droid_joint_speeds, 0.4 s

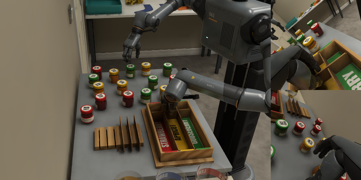R joints -45 79 24 139 71 -44 5, 403 -339 155, 0 0 -100, 88 47 0, 63, tips 16 7 123, 27 86 124, 6 87 124, -13 40 67. L joints 32 55 -52 120 91 -64 -54, 392 56 61, -5 -8 -100, 32 94 -9, 12, tips 17 -33 123, 25 -62 125, 6 -61 124, -13 -40 62. Torso joints 668. Camera 956 889 793, -36 -77 -53, -91 42 0

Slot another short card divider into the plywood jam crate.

[0.00, 0.00, 0.00, 0.00, 0.00, 0.00, 0.00, 0.34, 0.000, 0.000, 0.000, 0.000, 0.000, 0.000, 0.000, 0.000, 0.000, 0.000, 0.000, 0.000, -0.04, 0.14, 0.11, 0.22, -0.20, 0.17, 0.57, 0.85, 0.000, 0.000, 0.000, 0.000, 0.000, 0.000, 0.000, 0.000, 0.000, 0.001, -0.001, 0.005, 0.000]
